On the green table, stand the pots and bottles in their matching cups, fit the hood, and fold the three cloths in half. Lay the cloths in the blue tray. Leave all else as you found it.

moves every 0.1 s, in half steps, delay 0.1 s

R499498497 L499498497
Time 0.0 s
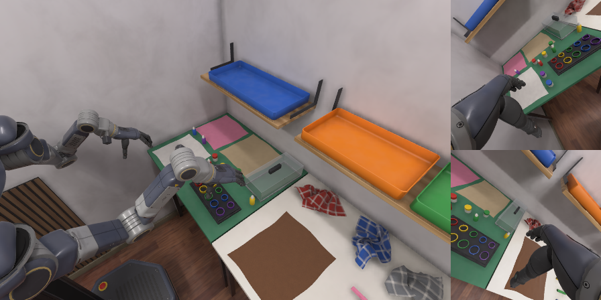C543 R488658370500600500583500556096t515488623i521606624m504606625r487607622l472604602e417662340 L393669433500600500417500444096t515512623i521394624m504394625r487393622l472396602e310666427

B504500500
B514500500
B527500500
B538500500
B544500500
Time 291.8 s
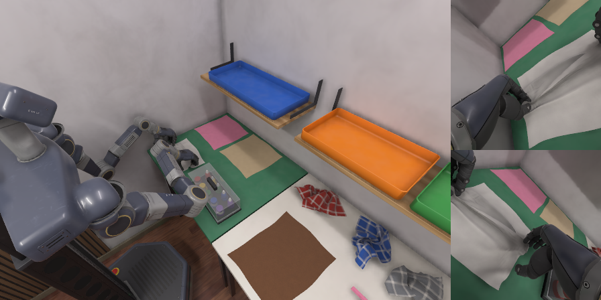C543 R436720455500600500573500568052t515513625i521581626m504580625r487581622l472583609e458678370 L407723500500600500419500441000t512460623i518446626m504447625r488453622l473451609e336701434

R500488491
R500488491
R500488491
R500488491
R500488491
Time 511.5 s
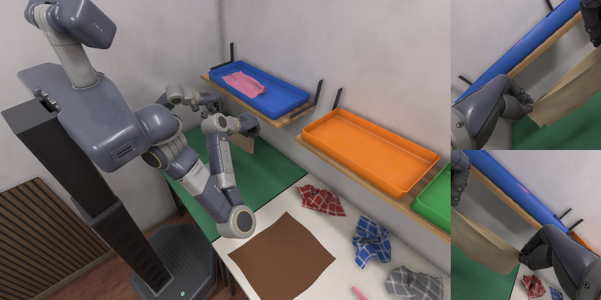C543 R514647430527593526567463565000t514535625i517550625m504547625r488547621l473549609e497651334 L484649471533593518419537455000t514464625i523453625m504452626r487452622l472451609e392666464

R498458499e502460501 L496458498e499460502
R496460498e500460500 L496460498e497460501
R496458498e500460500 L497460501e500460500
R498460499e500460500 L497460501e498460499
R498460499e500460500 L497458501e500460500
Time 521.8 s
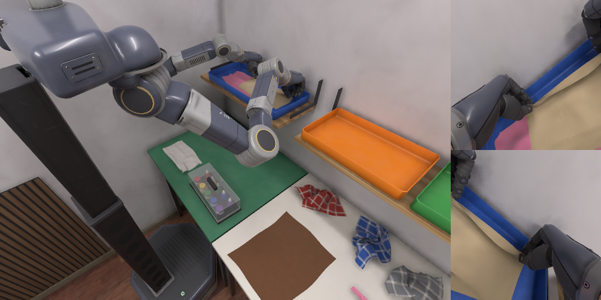C543 R560624461521596520569471566000t514535625i517550625m504547625r488547621l473549609e512601358 L530622503526595515416530454000t514464625i523453625m504452626r487452622l472451609e419602474

R499504502499500502500 L499504502
R499504502 L501506503
R502504501 L501508503499502502500
R500504500499500502500 L499506502
R497502501 L497502501
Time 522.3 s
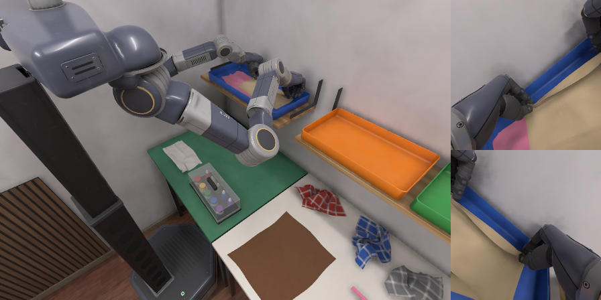C543 R560626462520596520569471566000t514535625i517550625m504547625r488547621l473549609e512601359 L531624503524596514416528454000t514464625i523453625m504452626r487452622l472451609e420601474

hold
L496500500
L496500500
R498498499
hold
Rt502517493i503493497m500501498r499505501l499505501 Lt503482494i498504498m500501498r500496500l499495501
Rt501503498i503505500m500511500r499514502l498513501 Lt502497498i499492501m499489500r499486501l499487501
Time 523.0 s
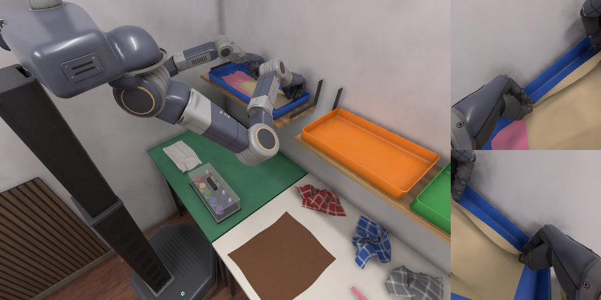C543 R560626462520596519569472566000t514535625i517550625m504547625r488547621l473549609e512600359 L531625503524596514415528454000t514464625i523453625m504452626r487452622l472451609e420601474

Rt500493499i502515501m500518500r500517500l499520501 Lt501508499i500483501m500485500r500484501l500480501
Rt500489500i501516500m500516500r501511499l501514500 Lt501510499i500481500m500487499r501490499l501486500
Rm500510500r501508499 Li499485499m500490500r501492499l501493499
Rt500496500l501502499 Lt500504500i499493499m500495500l501498499
Ri500501500 Lt500501501i500499500
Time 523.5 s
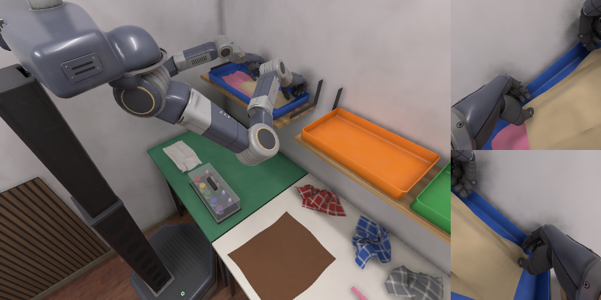C543 R561626462520596519569472566024t515527624i521566625m504566625r488564622l472568610e512600359 L531625504524596514415528454023t515472624i521434625m504435625r488436622l472432610e420601474

Li500501500
hold
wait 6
R496494500 L496494500
R496490500 L496490500
R496486500 L496486500
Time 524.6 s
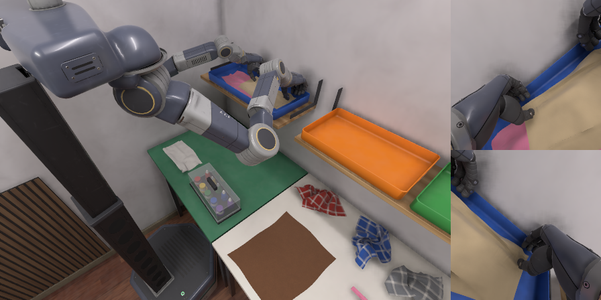C543 R560626462520596519569472566026t515526624i521567625m504567625r488567622l472569609e512600359 L531624503524596514415528454025t515473625i521433625m504433625r487433622l473431609e420601474

R496480498 L496482500
R496474498 L496474500
R496472498 L496470498
R492470498e512482504 L495470497
R490470497e513482502 L491472496
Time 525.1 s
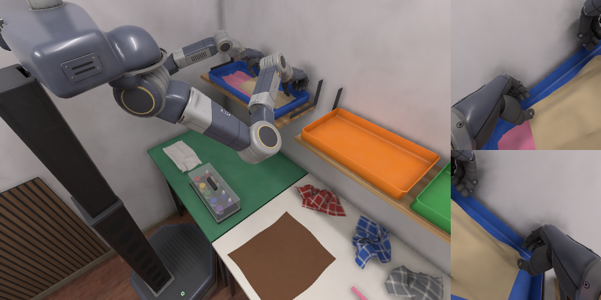C543 R560621462520596519569472566026t515526624i521567625m504567625r488567622l472569609e513598360 L531619504524596514416528454025t515473625i521433625m504433625r487433622l473431609e421599475

R489472495 L487472494e499492511
R486472493 L486474493
R486474493 L486478493
R486480493 L486482493
R487484494 L487484494
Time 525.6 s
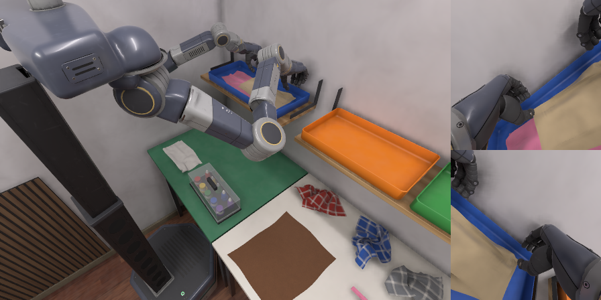C543 R558613460520596520569472566026t515526624i521567625m504567625r488567622l472569609e515595359 L529612502524596514416528454025t515473625i521433625m504433625r487433622l473431609e420598477

R491486496 L489488495
R493488496 L490490497
R493492496 L492494498
hold
L496498498
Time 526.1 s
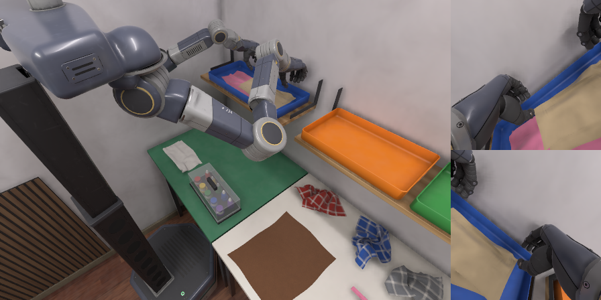C543 R556610459520596519569472566026t515526624i521567625m504567625r488567622l472569609e516595358 L527609501524596514416528454025t515473625i521433625m504433625r487433622l473431609e420599477

hold
hold
R492498498t500497500i500503500m500503500r500503500l500503500 L492498498t500503500i500497500m500497500r500497500l500496500
R487496498 L487496498
R480494495 L479496496
R472492493r500501500 L472494493
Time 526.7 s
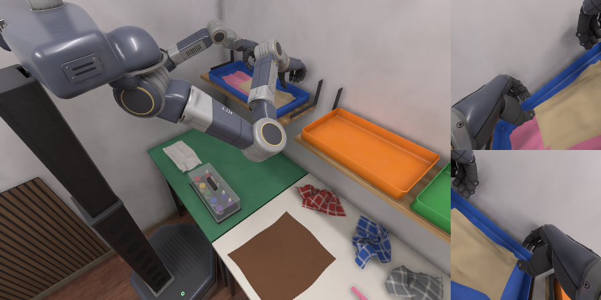C543 R555610459520596520569472566031t515524624i521570625m504570625r488570622l472572609e515595358 L526609500524596514416528454030t515476625i521431625m504430625r487430622l473428609e419599477

R464492491 L464492491
R459490488 L456492489
R451488486e498502495 L448492487
R444488487e498500495 L443492489
R438490489 L436492490
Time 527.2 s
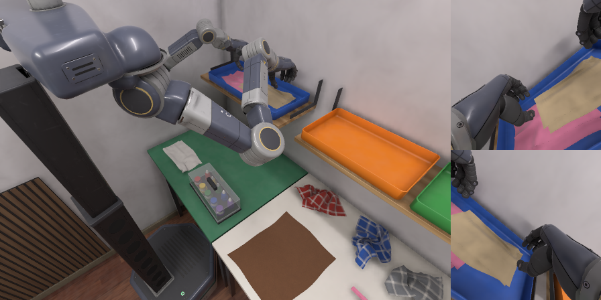C543 R544608456520596520569472566031t515524624i521570625m504570625r488570622l472572609e514597356 L515607498525596514416528454031t515476625i521430625m504430625r487430622l473427609e413605478

R432494493 L431494494499498502500
R430496501 L430498501
R432500506497500501500 L430502505499498502500
R432506511 L431506512499498502500
R432506515e502502532 L434506516499496502500
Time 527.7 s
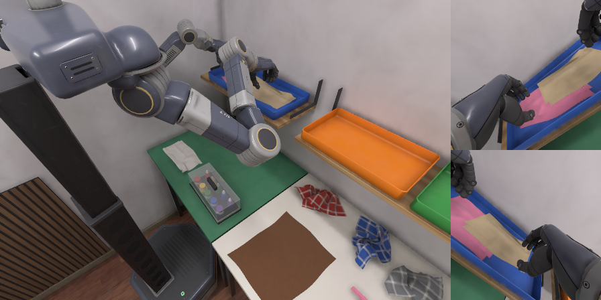C543 R527607455520596519570473566031t515524624i521570625m504570625r488570622l472572609e513599358 L496607497524596514416528453031t515476625i521430625m504430625r487430622l473427609e402613476

R433506518e502498537 L434508516
R436508517e498502539 L434508516499498502500
R436508515499500502500e495504542 L436508515499496502500
R438508516e494502544 L437508513499496502500
R444508514497500501500 L442506513
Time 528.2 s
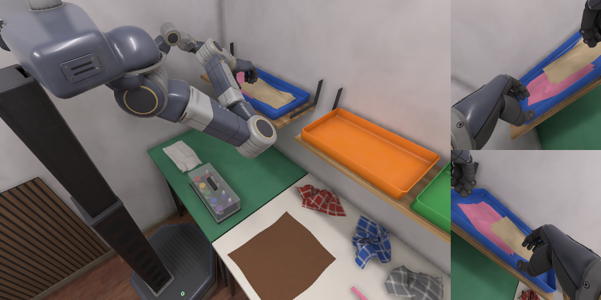C543 R509609460519596518570474566031t515524624i521570625m504570625r488570622l472572609e512601368 L479609502522596514417526450031t515476625i521430625m504430625r487430622l473427609e391620473

R446508513 L446506513499498502500
R449506512 L451508513
R454506511 L454506511499498502500
R460504509 L458504508499496502500
R462504508499500502500 L461504507
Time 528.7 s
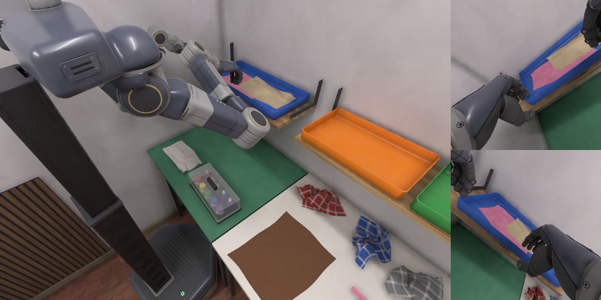C543 R496611464519597517570474567031t515524624i521570625m504570625r488570622l472572609e509601378 L465611506521597514418525448031t515476625i521430625m504430625r487430622l473427609e383624468

R465504507e495496527 L465504507e481506493
R470504507 L470504507e482504495
R475502505 L473504504500498500500
R479502503 L478502504
R481500502 L481500502
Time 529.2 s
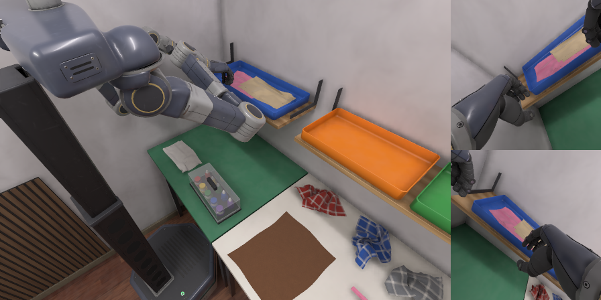C543 R487613466518597517570475567031t515524624i521570625m504570625r488570622l472572609e507601385 L457613508521597514419525447031t515476625i521430625m504430625r487430622l473427609e378626465

R484500501 L484500501
R488500501 L488500501
R493500501 L494500499
R496500500 L496500498
hold
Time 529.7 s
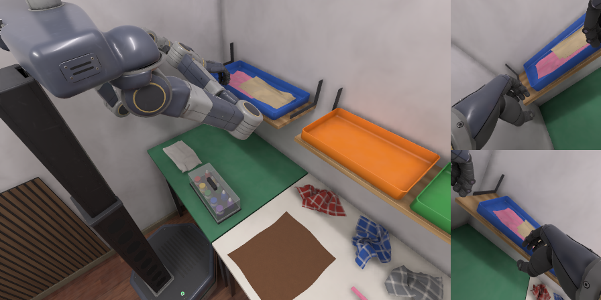C543 R484613467518597517570475567031t515524624i521570625m504570625r488570622l472572609e506601388 L454613509521597514419525447031t515476625i521430625m504430625r487430622l473427609e376627463

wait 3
R500498496 L500498496
hold
R500500496
hold
hold
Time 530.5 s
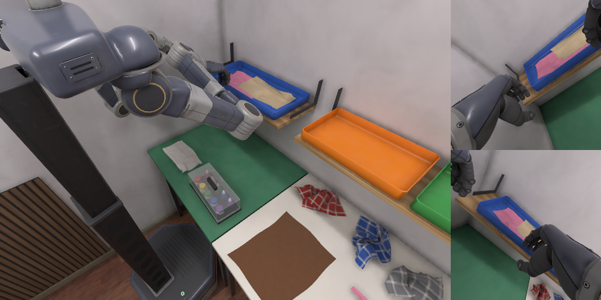C543 R484613467518597517570475567031t515524624i521570625m504570625r488570622l472572609e506602388 L454613509521597514419525447031t515476625i521430625m504430625r487430622l473427609e376627463

hold
B497500500
B487502501
L498498495 B472504501
L491494491500500500500 B459505502
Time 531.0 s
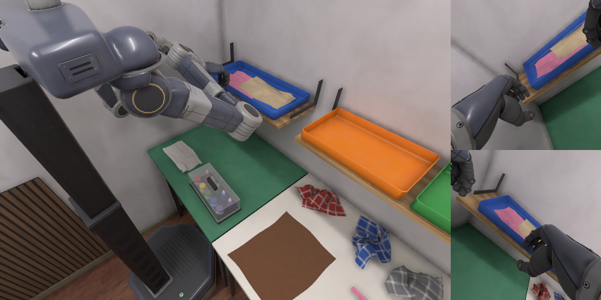C543 R483614466517597516570476567031t515524624i521570625m504570625r488570622l472572609e504602387 L452614508520597514419524447031t515476625i521430625m504430625r487430622l473427609e375627461

B449506502
B443507503
R497498496500500500500 B441508503
B444507503
B451506502
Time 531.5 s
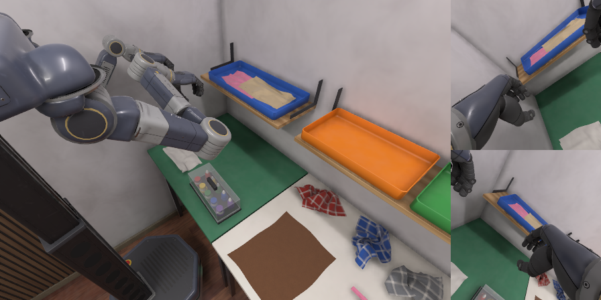C543 R457612445518597517569475568031t515524624i521570625m504570625r488570622l472572609e482602370 L425612487520597514420525446031t515476625i521430625m504430625r487430622l473427609e352627443

B460505502
B472504501
B486502500
hold
hold
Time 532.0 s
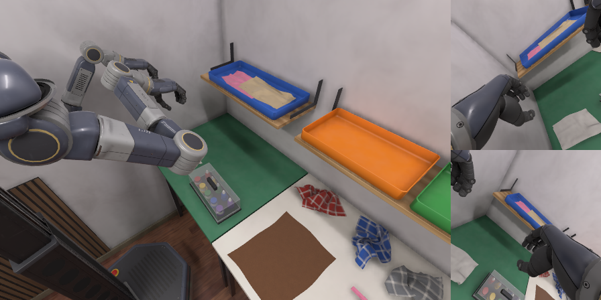C543 R444612435518597517569475568031t515524624i521570625m504570625r488570622l472572609e468602357 L413612476520597514420525446031t515476625i521430625m504430625r487430622l473427609e337627431

hold
hold
hold
hold
hold
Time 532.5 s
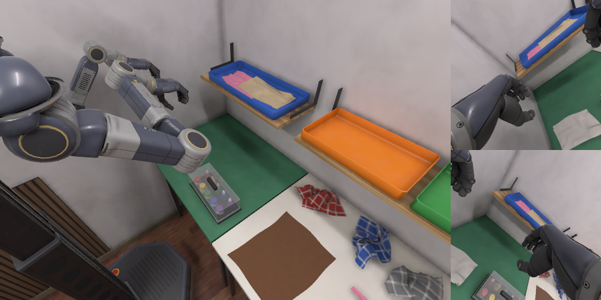C543 R446613436517597517569476568031t515524624i521570625m504570625r488570622l472572609e468602358 L414613478520597514420524445031t515476625i521430625m504430625r487430622l473427609e338627431

R500500500
hold
hold
R499502497 L499502497
R496510496e500512500 L496508496e500512500
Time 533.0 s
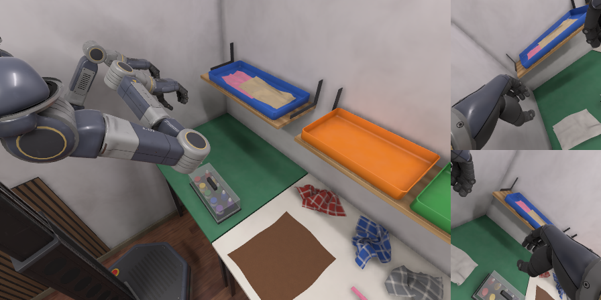C543 R446613436517597517569476568031t515524624i521570625m504570625r488570622l472572609e468602358 L414613478520597514420524445031t515476625i521430625m504430625r487430622l473427609e337627431

R496520496e500524500 L496520496e501524503
R499532497e502534501 L499532497e500534504
R501542498e501540498 L501542498e500540500
R501550498e498546495 L500550500e499544493
R499548497e498546495 L499548497e499544493
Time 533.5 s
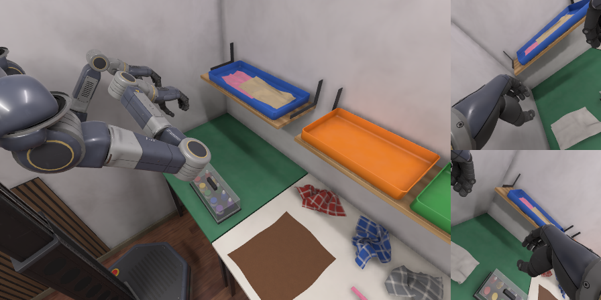C543 R445622436517597517569476568031t515524624i521570625m504570625r488570622l472572609e468609357 L414622477520597514420524445031t515476625i521430625m504430625r487430622l473427609e337634430

R499542497e498542499 L497542496e500540500
R497538496e500540500 L497538496e501540503
R499538497e500540500 L498538499e501540503
R499540497e500540500 L498540499e501540503
R499542497e500542500 L499540497e501540503
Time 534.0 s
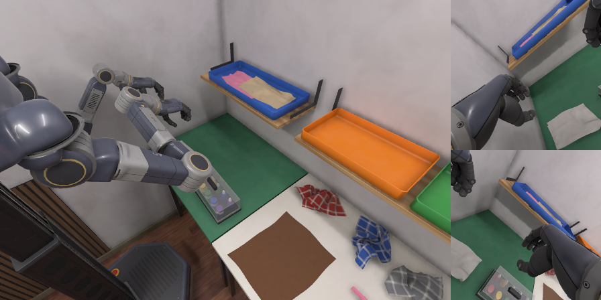C543 R445634436517597517569476568031t515524624i521570625m504570625r488570622l472572609e467621357 L414634477520597514420524445031t515476625i521430625m504430625r487430622l473427609e337646429

R499542497e500542500 L499540497e501540503
R499536497e501540503 L499536497e502540505
R499538497e500540500 L499540497e501540503
R498540499e500540500 L499540497e500540500
R498538499e500538500 L498538499e501538503
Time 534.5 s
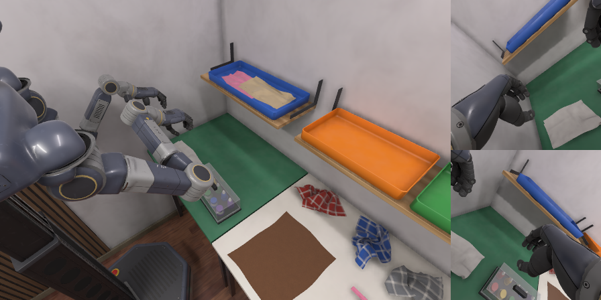C543 R445646436517597517569476568031t515524624i521570625m504570625r488570622l472572609e468632357 L414646477520597514420524445031t515476625i521430625m504430625r487430622l473427609e337657429

R499538497e500538500 L498536499e501538503
R499536497e500538500 L499536497e501538503
R499538497e500540500 L499538497e502538501
R499536497e502538501 L499536497e501538503
R499530497e503536504 L499530497e502536510
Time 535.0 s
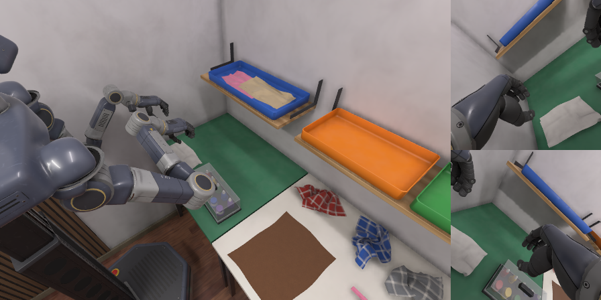C543 R445657436517597517569476568031t515524624i521570625m504570625r488570622l472572609e467643357 L414657477520597514420524445031t515476625i521430625m504430625r487430622l473427609e337668429

R498520499e503528508 L499520497e504528513
hold
hold
R499500497 L499500497
hold
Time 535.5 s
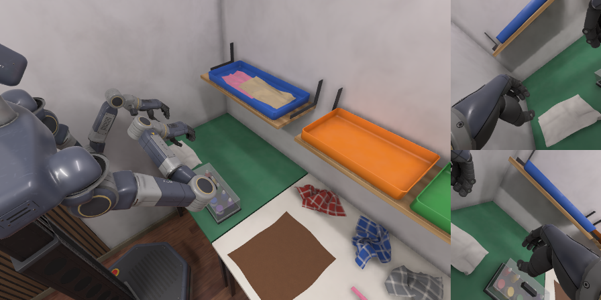C543 R445660436517597517569476568031t515524624i521570625m504570625r488570622l472572609e468649358 L414660477520597514420524445031t515476625i521430625m504430625r487430622l473427609e337674431

hold
R497504501 L497504501
R495508502 L495508502
R492514503499500502500 L494514504499500502500
R491520504 L491520504
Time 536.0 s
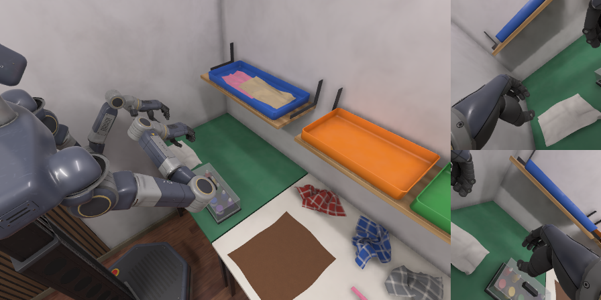C543 R445662437517597517569476568031t515524624i521570625m504570625r488570622l472572609e467649358 L413662478520597514420524446031t515476625i521430625m504430625r487430622l473427609e337675430

R489528508497498501500 L487528507498498504500
R487534509496498503500 L487534509
R483540512498498504500 L484542510496500503500
R479546514498498504500 L480546512496500504500
R479550514496498504500e488510505 L479548514497498505500
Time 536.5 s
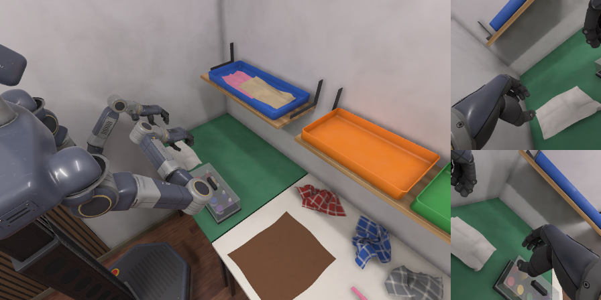C543 R441671440514598515569479570031t515524624i521570625m504570625r488570622l472572609e465653358 L410671481517598511419520444031t515476625i521430625m504430625r487430622l473427609e335677424

R479550514496498504500e490508506 L479550514497498505500
R481550515496498503500 L481550515
R478550516496498503500 L481550515498500504500
R478550516497498505500 L479550514497500505500
R479550514497498505500 L480550512496498504500
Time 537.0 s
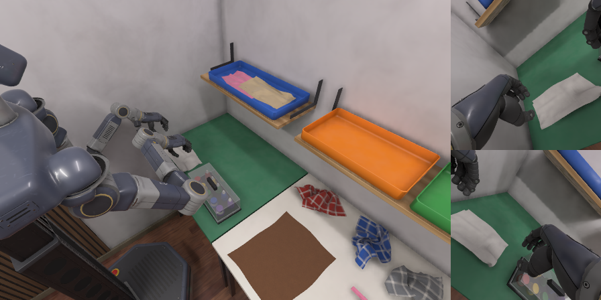C543 R435686444511599511568485572031t515524624i521570625m504570625r488570622l472572609e460656359 L404685485512599509419515443031t515476625i521430625m504430625r487430622l473427609e333678418

R482550513496498504500e487506509 L480550512496498504500
R482548513496498503500e487504512 L480548512497500505500
R483544512498498504500e487506509 L483544512498500504500
R484542510498498504500 L487544509498498504500
R489540508496500503500 L489540508498498504500
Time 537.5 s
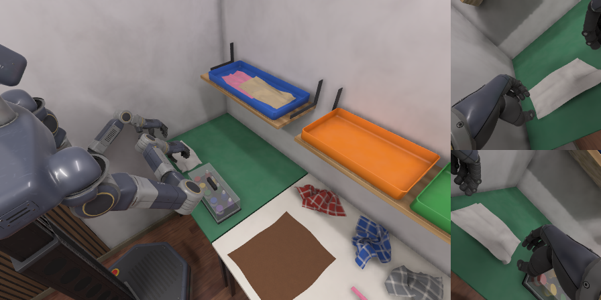C543 R430699448507600507567490574031t515524624i521570625m504570625r488570622l472572609e456658362 L399699489508600506419510442031t515476625i521430625m504430625r487430622l473427609e332679414

R490536506496500503500 L491538504498500504500
R494534504 L492536503
R495532502499500502500 L495532502499500502500
R496528500499500502500 L498528499498500504500
R498524499499500502500 L499526497
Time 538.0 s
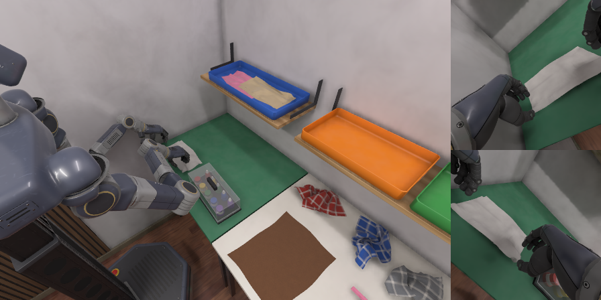C543 R428709450505600505567494574031t515524624i521570625m504570625r488570622l472572609e453661363 L397710491505600503419506442031t515476625i521430625m504430625r487430622l473427609e332679412

R498522499499500502500e499500502 L498522499
R498518499499500502500 L496518498499500502500
R498514499 L498514499
R498512499 L498512499
R498508499 L499508497
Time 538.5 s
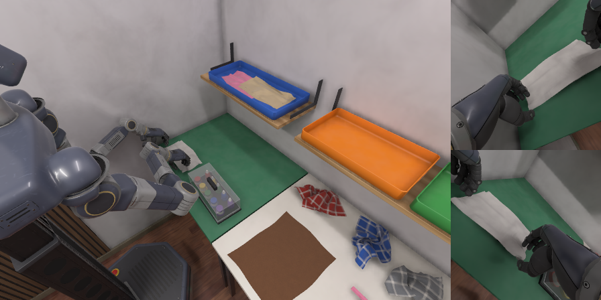C543 R428715450503600504567495574031t515524624i521570625m504570625r488570622l472572609e452661363 L397715491504600503419505442031t515476625i521430625m504430625r487430622l473427609e332679412

R499504497 L499506497
R499502497499500502500
hold
hold
hold
Lt502485499i500488500m500489500r500488500l503496500
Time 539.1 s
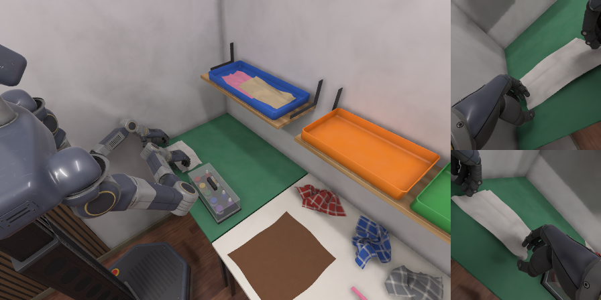C543 R427716450503600503567496574031t515524624i521570625m504570625r488570622l472572609e451662363 L396717491504600503419505442031t515476625i521430625m504430625r487430622l473427609e332680411

Lt502485500i500485501m500489501r501487501
Lt501488500i500485501m500488501r500487500l502496500
Li500489500m500489500r500489499l500497501
Lm500491499
Li500497499l500497500
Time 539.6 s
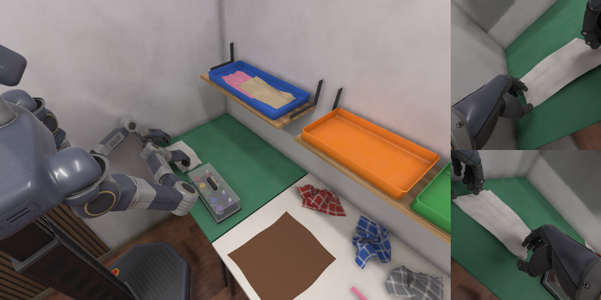C543 R427716450503600503567496574031t515524624i521570625m504570625r488570622l472572609e451662363 L396717491504600503419505442034t516461625i521411626m504413626r488412622l475421610e332680411

Ll499495500
hold
Ll499496500
Ll499495499
Ll499495499
Ll499495499
